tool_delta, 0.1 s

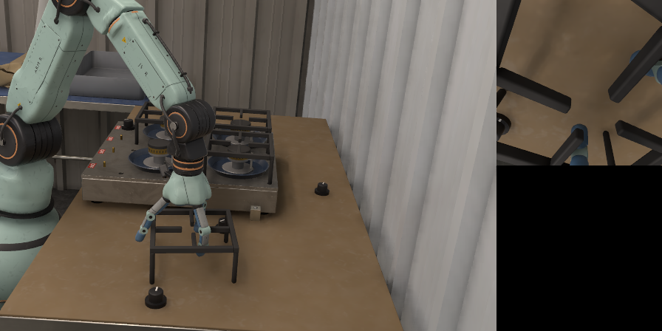R -86 602 1081, 0 100 1, 99 0 13, 117, tips 0 -92 142, 47 28 146, -47 27 146. Base. Camera 659, 3 37 93, 100 -7 0

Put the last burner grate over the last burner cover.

R500500500500500500484t500526508i501500500m500500500
